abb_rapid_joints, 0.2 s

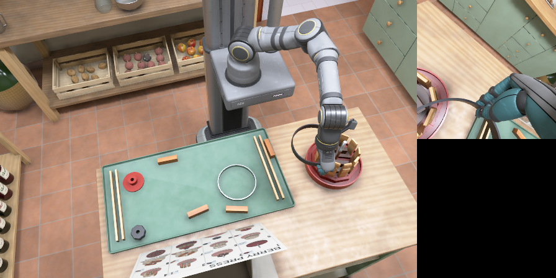R joints -55 60 -79 77 60 71 -8, 559 104 183, -34 7 -94, 92 -18 -35, 0, tips 12 34 105, 20 44 106, 5 46 105. Torso joints 586. Base. Camera 942 -305 1128, -51 8 -85, 24 97 -5
MoveAbsJ [-54.8,59.6,-78.7,77.0,60.0,70.7,-7.5], vmax, fine, tool0;
g_MoveTo 0.0;
Set_thumb [11.9,34.3,105.2];
Set_index [20.0,44.1,106.1];
Set_middle [4.7,45.5,105.3];
Set_torso [586.3];
Set_base [0.0,0.0,0.0];

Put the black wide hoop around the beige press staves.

MoveAbsJ [-56.2,64.5,-79.8,66.5,58.9,74.8,12.3], vmax, fine, tool0;
Set_thumb [14.6,50.7,99.2];
Set_index [17.5,34.2,102.2];
Set_middle [4.5,40.1,102.9];
Set_base [0.0,0.3,0.0];
